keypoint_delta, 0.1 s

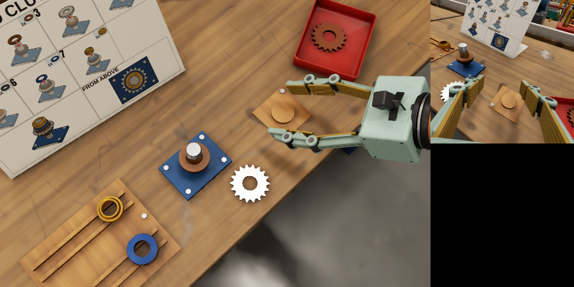R 148 836 370, -76 56 32, 38 -1 93, 90. Camera 930, 1 94 34, 100 -1 0

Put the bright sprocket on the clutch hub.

R476505459502498478483501485
